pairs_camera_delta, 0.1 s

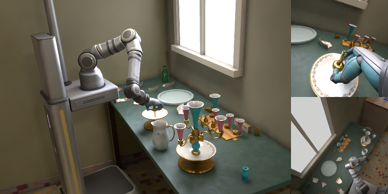R 50 71 1577, 5 61 79, 100 -7 -2, 15, tips 15 20 91, 14 57 92, 5 38 53. Base. Camera 761, -7 -92 -38

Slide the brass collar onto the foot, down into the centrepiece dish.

position x=+2 y=+27 z=+11 rotation rx=-0.4 ry=+0.0 rz=-0.4 grip=-15 thumb thumb_x=+0 thumb_y=+6 thumb_z=-3 index index_x=+1 index_y=-9 index_z=-3 middle middle_x=+0 middle_y=-1 middle_z=+1 | base forward=+0 left=+0 turn_left=+0.0
